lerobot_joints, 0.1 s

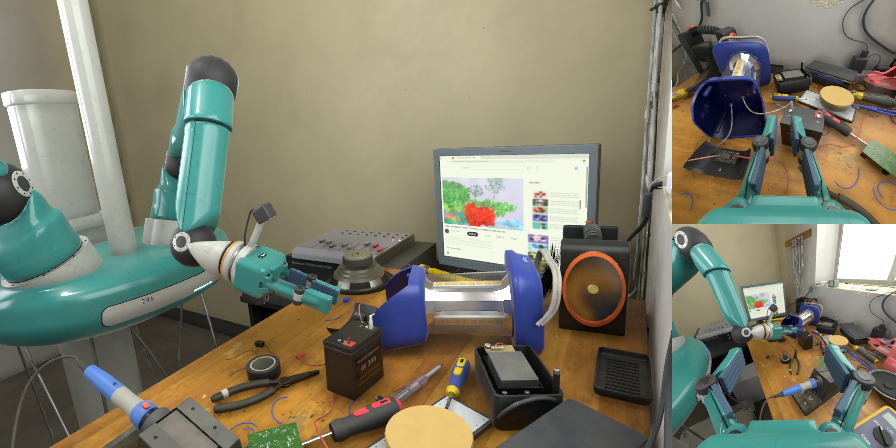R joints 51 26 106 58 92 37, 420 -331 1024, 42 90 -7, 90 -43 -6, 96. L joints -32 67 108 52 -74 154, 597 -9 859, 92 21 -32, 21 -98 -3, 17. Torso joints 519. Camera 954 -471 1101, -56 80 -23, 83 56 -9
{"right_j1.pos": 51.0, "right_j2.pos": 26.1, "right_j3.pos": 106.0, "right_j4.pos": 57.9, "right_j5.pos": 91.6, "right_j6.pos": 37.2, "right_grip.pos": 100, "left_j1.pos": -32.3, "left_j2.pos": 67.2, "left_j3.pos": 108.2, "left_j4.pos": 51.7, "left_j5.pos": -73.6, "left_j6.pos": 154.1, "left_grip.pos": 18, "t1.pos": 519.3}

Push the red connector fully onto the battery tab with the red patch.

{"right_j1.pos": 51.0, "right_j2.pos": 26.1, "right_j3.pos": 106.0, "right_j4.pos": 57.9, "right_j5.pos": 91.5, "right_j6.pos": 37.1, "right_grip.pos": 100, "left_j1.pos": -32.5, "left_j2.pos": 66.2, "left_j3.pos": 108.2, "left_j4.pos": 53.1, "left_j5.pos": -71.5, "left_j6.pos": 152.9, "left_grip.pos": 18, "t1.pos": 519.4}
